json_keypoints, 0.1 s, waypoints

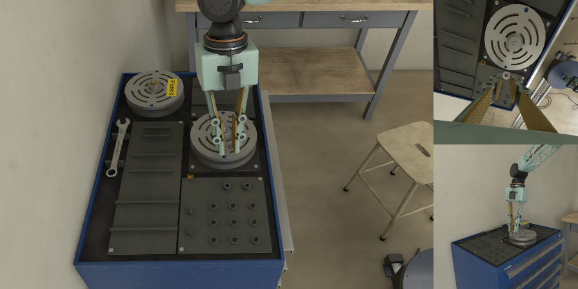R 954 -120 113, -4 22 -97, -98 -18 0, 24. Camera 991 469 763, -1 -67 -74, -100 1 0
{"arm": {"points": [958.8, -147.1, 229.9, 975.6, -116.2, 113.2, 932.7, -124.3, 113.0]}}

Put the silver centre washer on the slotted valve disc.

{"arm": {"points": [961.7, -210.0, 228.0, 978.8, -189.9, 109.1, 938.4, -197.4, 109.1]}}
